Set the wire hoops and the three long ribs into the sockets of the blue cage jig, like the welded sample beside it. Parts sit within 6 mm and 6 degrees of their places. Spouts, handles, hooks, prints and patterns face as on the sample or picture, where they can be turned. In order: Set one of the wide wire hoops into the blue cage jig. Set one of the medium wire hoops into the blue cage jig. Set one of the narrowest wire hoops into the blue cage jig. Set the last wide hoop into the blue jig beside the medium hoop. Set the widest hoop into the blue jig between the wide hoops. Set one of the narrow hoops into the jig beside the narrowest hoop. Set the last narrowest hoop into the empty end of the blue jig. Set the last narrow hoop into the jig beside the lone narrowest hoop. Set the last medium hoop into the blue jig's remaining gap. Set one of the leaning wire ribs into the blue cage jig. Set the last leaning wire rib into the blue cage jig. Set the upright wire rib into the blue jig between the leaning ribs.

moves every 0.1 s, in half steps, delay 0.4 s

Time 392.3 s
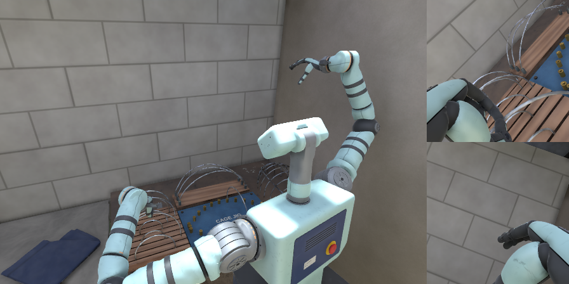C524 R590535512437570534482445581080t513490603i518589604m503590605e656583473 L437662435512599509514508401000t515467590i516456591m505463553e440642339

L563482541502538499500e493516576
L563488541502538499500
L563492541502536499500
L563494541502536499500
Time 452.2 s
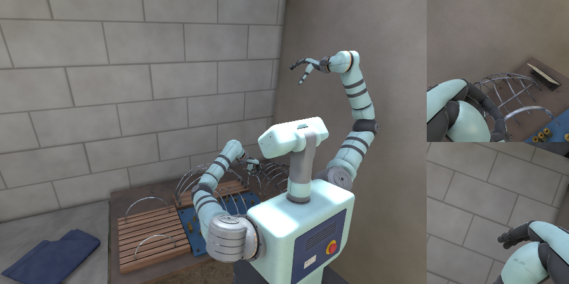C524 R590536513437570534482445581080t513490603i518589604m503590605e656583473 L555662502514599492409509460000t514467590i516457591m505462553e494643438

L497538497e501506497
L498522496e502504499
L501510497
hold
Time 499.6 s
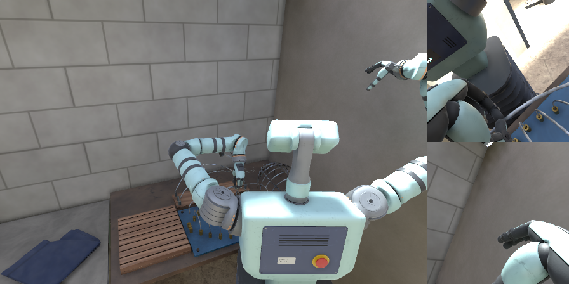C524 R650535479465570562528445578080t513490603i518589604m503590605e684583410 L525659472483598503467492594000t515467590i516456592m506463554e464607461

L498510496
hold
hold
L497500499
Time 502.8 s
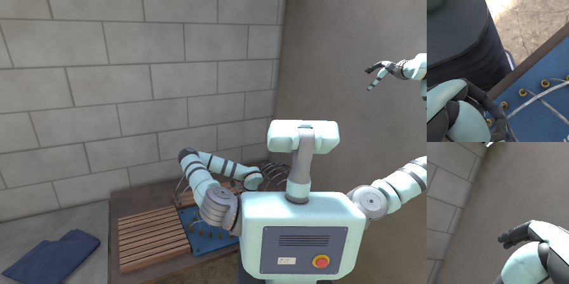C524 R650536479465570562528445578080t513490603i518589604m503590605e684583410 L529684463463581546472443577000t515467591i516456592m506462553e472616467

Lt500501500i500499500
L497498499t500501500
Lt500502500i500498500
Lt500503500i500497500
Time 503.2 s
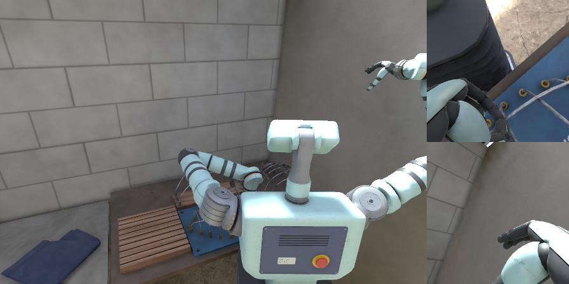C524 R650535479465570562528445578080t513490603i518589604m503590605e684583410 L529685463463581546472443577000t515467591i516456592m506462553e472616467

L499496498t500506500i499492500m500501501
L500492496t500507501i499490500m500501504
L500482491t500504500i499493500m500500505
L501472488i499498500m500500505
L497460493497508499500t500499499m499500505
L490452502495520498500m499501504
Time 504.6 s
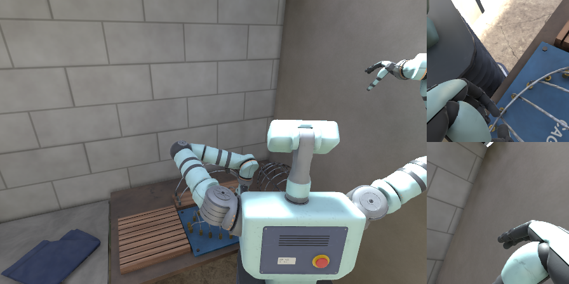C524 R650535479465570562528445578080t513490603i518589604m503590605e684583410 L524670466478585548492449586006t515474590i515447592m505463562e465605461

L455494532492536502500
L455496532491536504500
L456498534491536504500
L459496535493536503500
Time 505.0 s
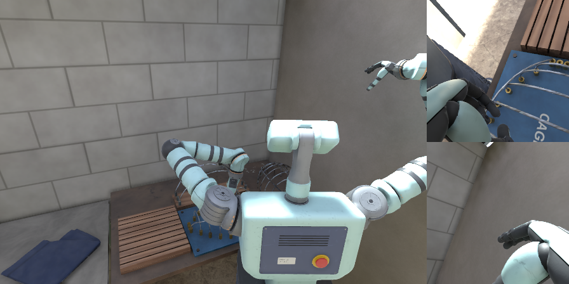C524 R650535479465570562528445578080t513490603i518589604m503590605e684583410 L514668474493589545519457588006t515474590i515447592m505463562e457599454

L461496534494536505500
L460498536492536506500
L461498536492536506500
L462496537494536507500
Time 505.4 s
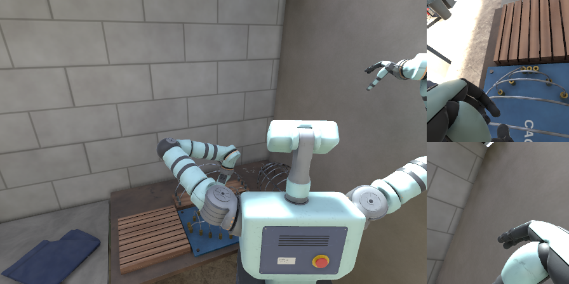C524 R649535479465570562528445578080t513490603i518589604m503590605e684583410 L505667480502592540541463583006t515474590i515447592m505463562e455597451

L466496540494536507500
L468498541494536507500
L469498543495536509500
L472496544495536509500
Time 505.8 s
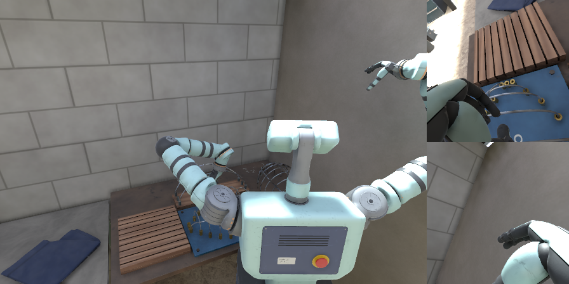C524 R649535479465570562528445578080t513490603i518589604m503590605e684583410 L497668488509594532563470571006t515474590i515447592m505463562e455595450

L475496545497536508500
L475498547498536510500
L478498548498536510500
L481496549500536509500
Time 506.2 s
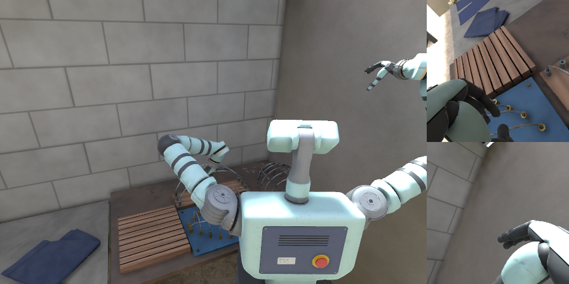C524 R649535479465570562528445578080t513490603i518589604m503590605e684583410 L489668498512596524582477552006t515474590i515447592m505463562e457593451

L484498547500536509500
L487498548500536509500
L488498550501536511500
L490498551501536511500
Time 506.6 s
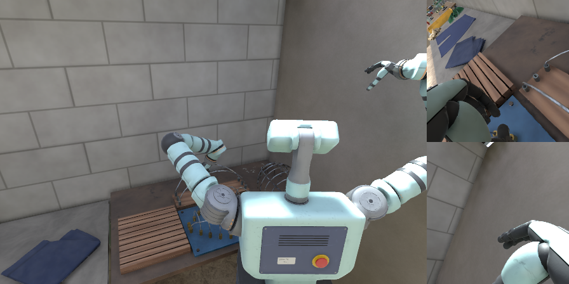C524 R649535479465570562528445578080t513490603i518589604m503590605e684583410 L484667508511598517595484528006t515474590i515447592m505463562e460593453

L495498551502536510500
L497498550504536509500
L499498551504536509500
L499498551504536509500
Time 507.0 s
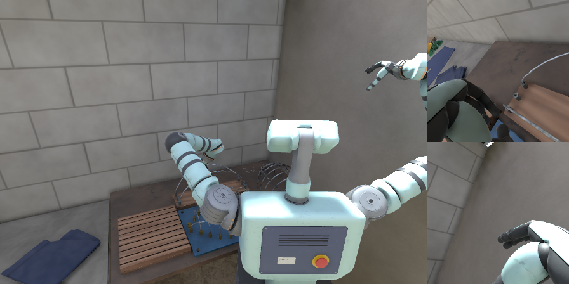C524 R649535479465570562528445578080t513490603i518589604m503590605e684583410 L480667519508599513600492502006t515474590i515447592m505463562e464593456

L501498550504536509500
L503498549506536508500
L506498550505536506500
L508500549505536506500
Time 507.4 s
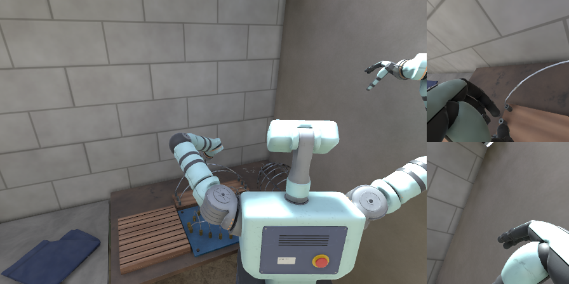C524 R649535479465570562528445578080t513490603i518589604m503590605e684583410 L479667531504599512597499474006t515474590i515447592m505463562e467595459

L508500549508536507500
L506502550510538507500
L508502549509538505500
L507506548509536505500
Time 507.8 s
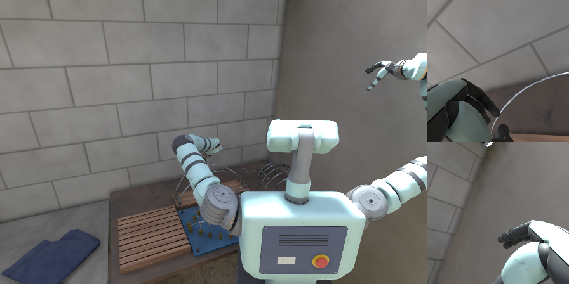C524 R649535479465570562528445578080t513490603i518589604m503590605e684583410 L480667544500599514584507446006t515474590i515447592m505463562e469600462

L505508548511536504500
L505510548511536504500
L506514546510534502500
L505520540510532502500
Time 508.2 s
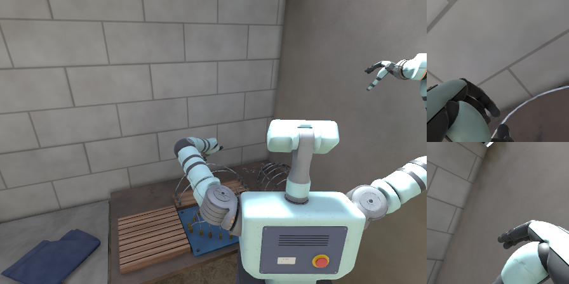C524 R649535479465570562528445578080t513490603i518589604m503590605e684583410 L481668555499598518568514428006t515474590i515447592m505463562e470604464

L505532535507524501500
L503540530504512500500
L502544519504504498500
L501542506
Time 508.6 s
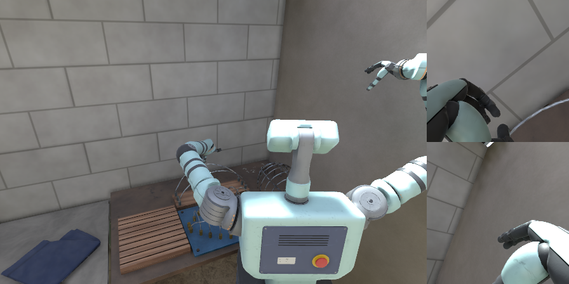C524 R649535479465570562528445578080t513490603i518589604m503590605e684583410 L482671566501597524546521413006t515474590i515447592m505463562e471612466

L498530501502500499500
L498518501
L499508498
hold
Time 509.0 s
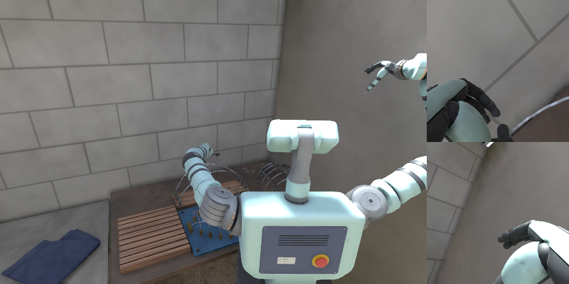C524 R649536479465570562528445578080t513490603i518589604m503590605e684583410 L482681573503596526535524409006t515474590i515447592m505463562e478624469

hold
hold
hold
hold
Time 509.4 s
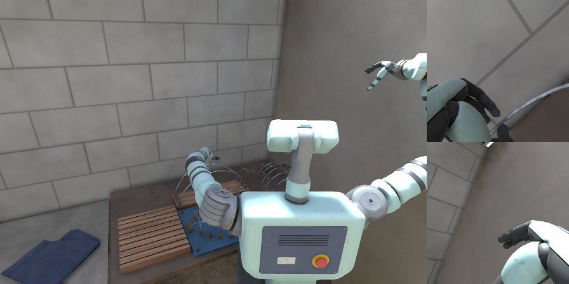C524 R649535479465570562528445578080t513490603i518589604m503590605e684583410 L482685574503596527535524410006t515474590i515447592m505463562e479627470

L500498496
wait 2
L500496496
hold
Lt500499500i501503500
L498498496t500497500i501505500
L497500497i501505500
Lt500497500i500505500
Lt500497500i500505500
Li500505500
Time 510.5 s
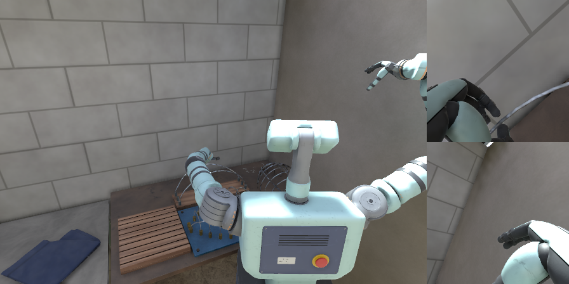C524 R649535479465570562528445578080t513490603i518589604m503590605e684583410 L482685574503596527535524410006t515474590i515447592m505463562e479627470

Lt500497500i501505499
Lt500497500i500500499
Lt500500499i500502499
Lt501493496i502508495m500500499
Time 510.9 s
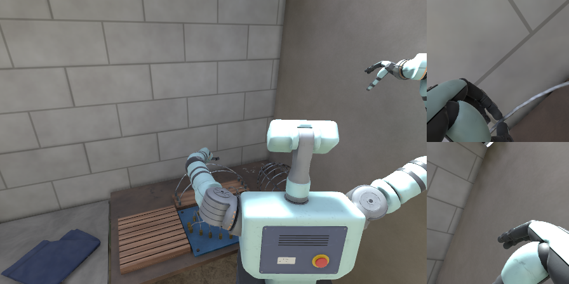C524 R649535479465570562528445578080t513490603i518589604m503590605e684583410 L482685574503596527535524410000t515470590i515453592m505463562e479627470

Lt502487491i504515490m500500497
L500496496t503482488i504518486
L500494496i501517487m500500497
L500490496t503482488m500500497
L498484496
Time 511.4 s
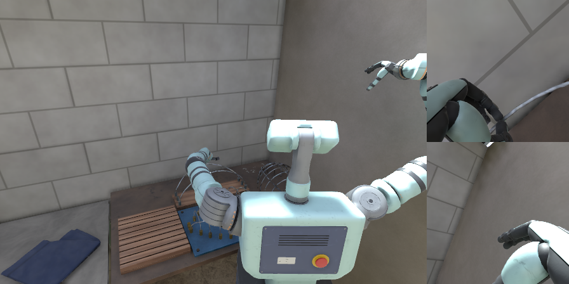C524 R649535479465570562528445578080t513490603i518589604m503590605e684583410 L482685574503596527535524410000t515468590i517455592m505463562e479627470

L498478496m500500497
L498478496
L500480496
L502482490495500498500m500500498
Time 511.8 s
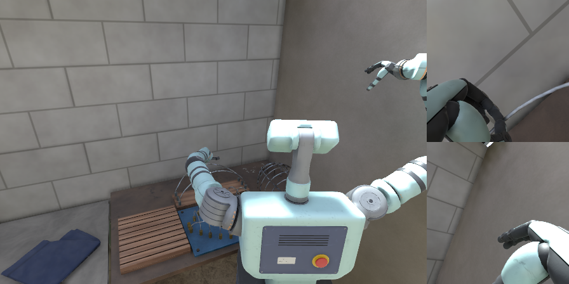C524 R650536479465570562528445578080t513490603i518589604m503590605e684583410 L482684574503596527535524410000t514467590i516457591m505463558e479626470

L505482482489500496500
L508478474484500494500
L509476467478500490500t504482487m500499498
L513478461475500489500
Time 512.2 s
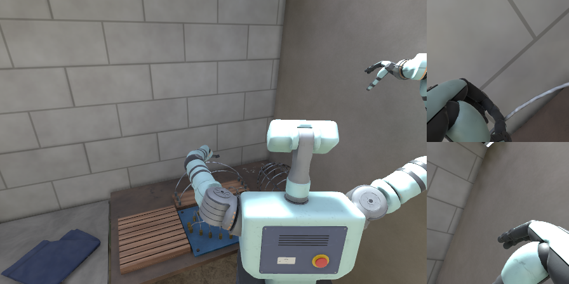C524 R649535479465570562528445578080t513490603i518589604m503590605e684583410 L482680574503596526535524409000t514467590i516457591m505463555e478624470

L515478460475502489500
L514482465476502491500
L509482472481500491500
L505472482489500494500
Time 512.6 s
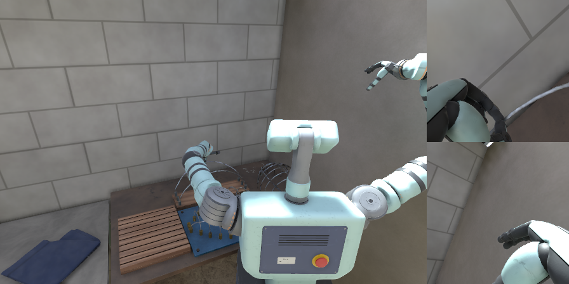C524 R649535479465570562528445578080t513490603i518589604m503590605e684583410 L484677569508599515536512408000t514467590i516457591m505463554e476620469

L501458488
L504438480
L511422466
L520430444
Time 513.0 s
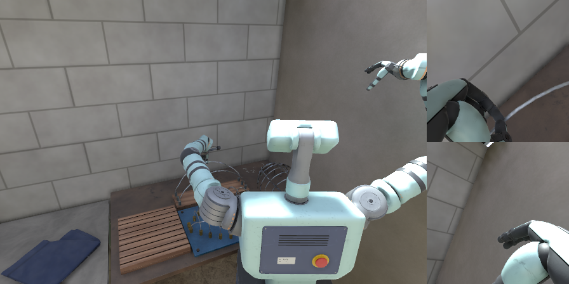C524 R649535479465570562528445578080t513490603i518589604m503590605e684583410 L487673561515599498536493407000t514467590i516457591m505462552e474614468

L528446423499500498500
L532464412
L535478409
L536490406
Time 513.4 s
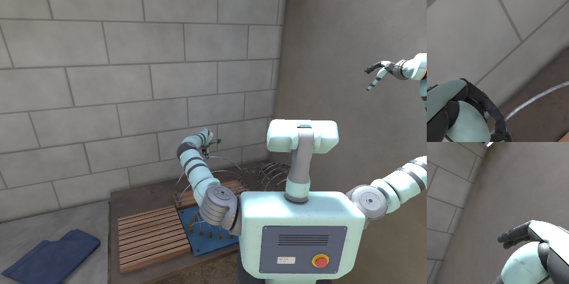C524 R649536479465570562528445578080t513490603i518589604m503590605e684583410 L489661558515599497536492407000t514467590i516457591m505462552e471606465

L536496406499500498500
L536498406
L536502406
L536508406
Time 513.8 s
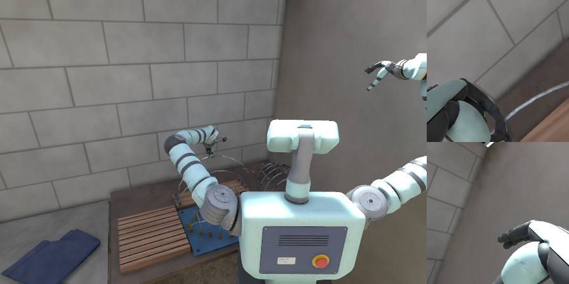C524 R649535479465570562528445578080t513490603i518589604m503590605e684583410 L496653540516599498536492407000t514467590i516457591m505462552e461595455

L535516409497500497500
L531526419
L524538434e500500500
L516546457
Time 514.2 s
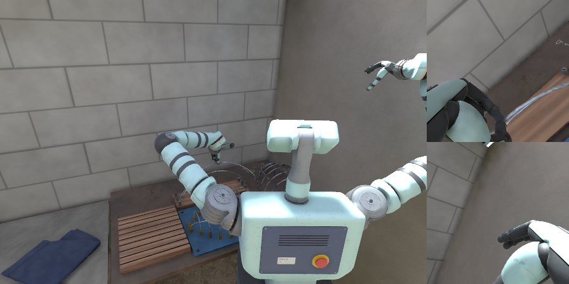C524 R649535479465570562528445578080t513490603i518589604m503590605e684583410 L505653520516599499536493407000t514467590i516457591m505462552e454590446

L508546479
L503536492
L500522496
L498510496
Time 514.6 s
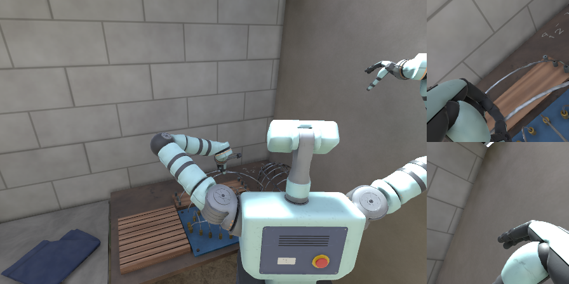C524 R649535479465570562528445578080t513490603i518589604m503590605e684583410 L512661501517598498536492407000t514467590i516457591m505462552e453590444

hold
hold
L499496498
hold
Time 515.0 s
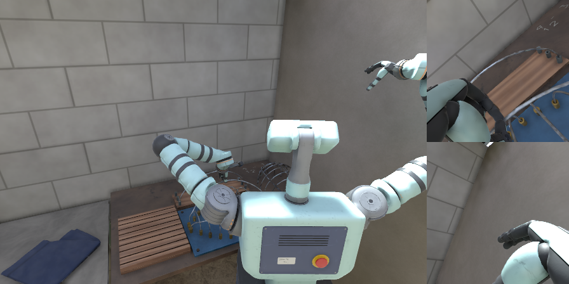C524 R649536479465570562528445578080t513490603i518589604m503590605e684583410 L513668500518598497536491407000t514467590i516457591m505462552e453592446

hold
hold
L498498501
hold
Lt505481486i504516487
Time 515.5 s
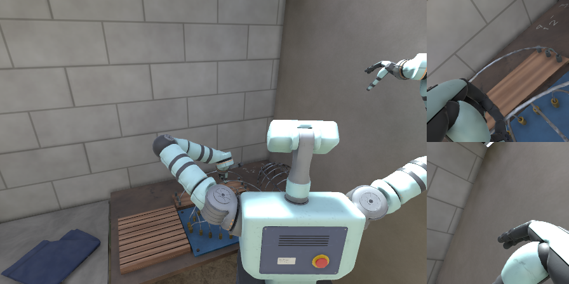C524 R649535479465570562528445578080t513490603i518589604m503590605e684583410 L513668500518598497536491407000t514467590i516457591m505462552e453592447

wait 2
L496502500
L493508503
L494514505500502500500
L494518505
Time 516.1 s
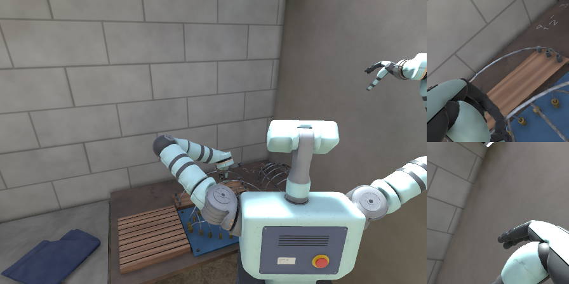C524 R649535479465570562528445578080t513490603i518589604m503590605e684583410 L513668500518598497536491407000t514467590i516457591m505462552e453593447

L495516503
L498510501
L499504498
L499504498
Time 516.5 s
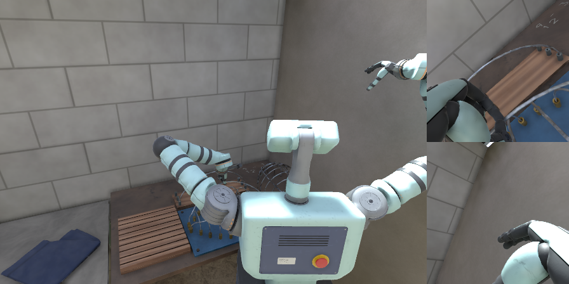C524 R649535479465570562528445578080t513490603i518589604m503590605e684583410 L512671502517598497535491407000t514467590i516457591m505462552e453594447

L499504498
L499506498
L496506502497500499500
L494506507495500498500
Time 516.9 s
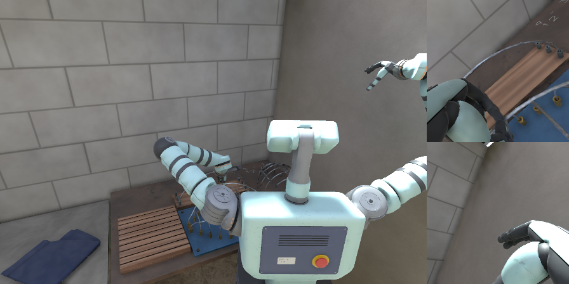C524 R649535479465570562528445578080t513490603i518589604m503590605e684583410 L511674502517598497535491407000t514467590i516457591m505462552e453596448

L492510510489500496500
L489512514484500494500
L488514517483500492500
L489512518483500492500
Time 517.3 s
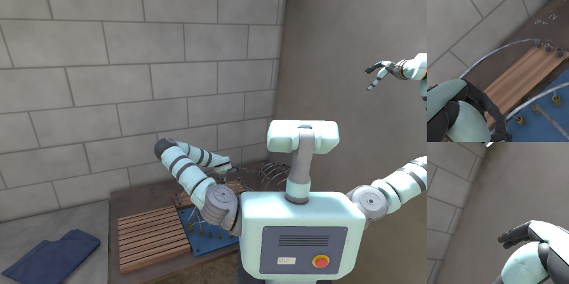C524 R650536479465570562528445578080t513490603i518589604m503590605e684583410 L511676503518598495535489407000t515467590i516457591m505462552e453596449

L490514516483500492500
L492516515483500492500
L494514511478500490500
L495514504470498488500
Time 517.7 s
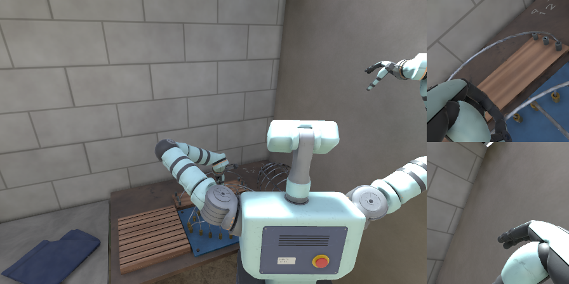C524 R649536479465570562528445578080t513490603i518589604m503590605e684583410 L510679506522596484534477409000t515467590i516457591m505462552e454598450

L496512502467498487500
L496510502468500488500
L498508501481500491500
L497504499i504516489
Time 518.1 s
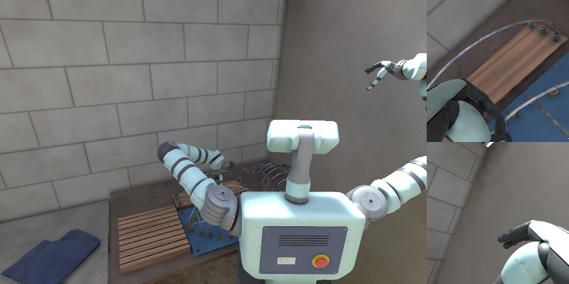C524 R649535479465570562528445578080t513490603i518589604m503590605e684583410 L508682509529591469532460414000t515467590i516457591m505462552e455602453

L497500497500500500500
hold
hold
hold
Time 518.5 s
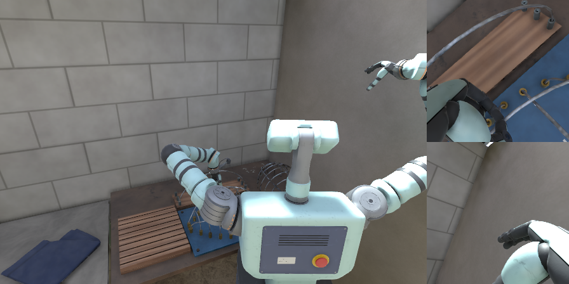C524 R650536479465570562528445578080t513490603i518589604m503590605e684583410 L509685510536581453528443423000t515467590i516457591m505462552e457607456

L498500496t504485490i503512492
L498502496t501495497i501505498
Lt500501500i500499500
Lt500502500
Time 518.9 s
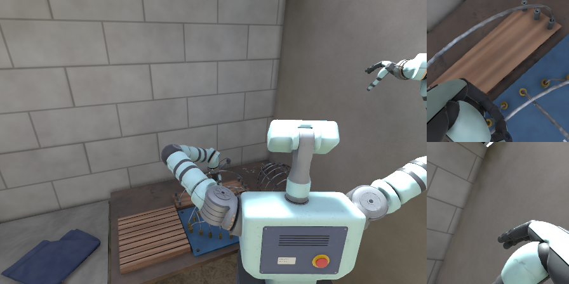C524 R650536479465570562528445578080t513490603i518589604m503590605e684583410 L509685510536581453528443423000t515467590i516457592m505462552e457607457

L497500495t500502500i500498500
Lt500503500i500497500
L498496496t500507500i499492500m500500502
L499492498t499509501i498489500m500501505
L496484502503500501500t499509501i498492500
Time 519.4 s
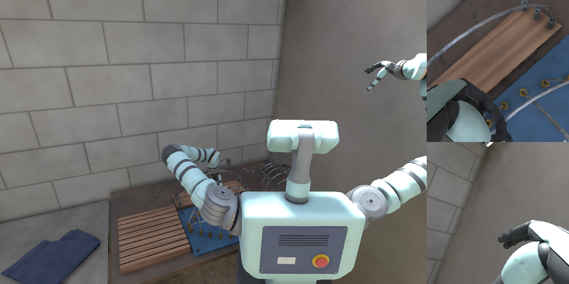C524 R650536479465570562528445578080t513490603i518589604m503590605e684583410 L508685510536581453528443423000t515468590i516456592m505462552e458607457

L494472507505500502500t499505501i499497500m500500505
L496448506511500506500t500499500m500500505
L496428506519500509500t500496500
L492418517525500511500i500501500m500501503
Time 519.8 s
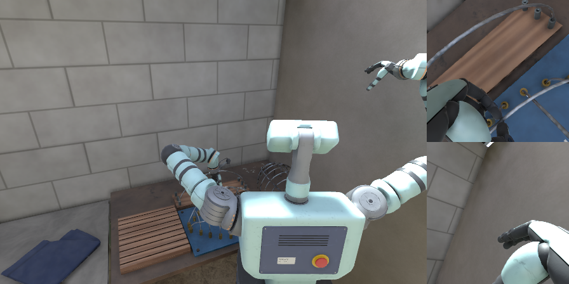C524 R649535479465570562528445578080t513490603i518589604m503590605e684583410 L508685510536581453528443423005t515473590i515450592m505462554e458607457

L485418534526500512500m500500502
L479444554526500512500e515472500
L474478567526500512500m500500501
L475504565522500510500
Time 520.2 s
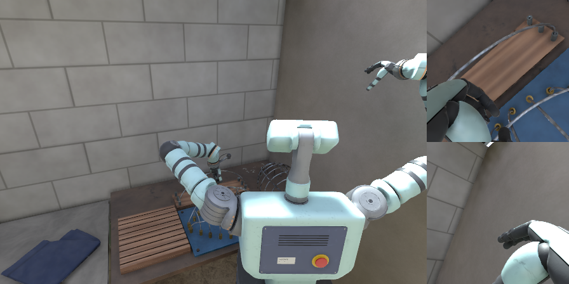C524 R649535479465570562528445578080t513490603i518589604m503590605e684583410 L507675512532586460531451418009t514476591i515446592m505463560e456601454

L479518554519500509500
L487528528514500507500
L494532507511500504500
L498528496
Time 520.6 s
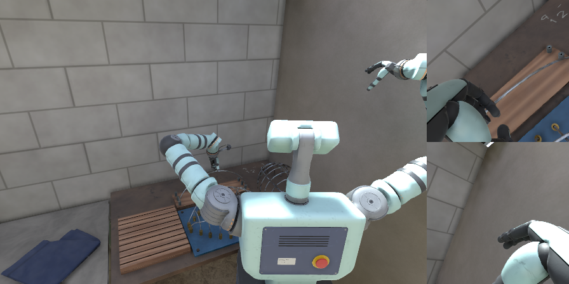C524 R650535479465570562528445578080t513490603i518589604m503590605e684583410 L503663523524595478534471411006t515474590i515447592m505463562e459595453

L499520494
L500508496
hold
hold
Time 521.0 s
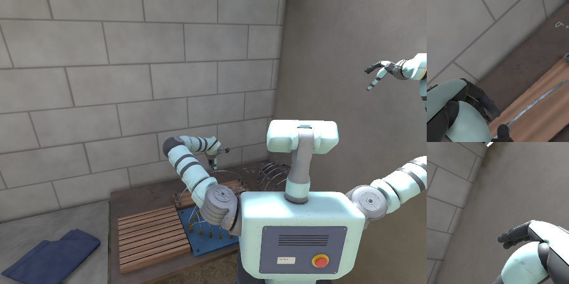C524 R649536479465570562528445578080t513490603i518589604m503590605e684583410 L500669532519597488535482408006t515474590i515447592m505463562e460598456

hold
hold
hold
hold
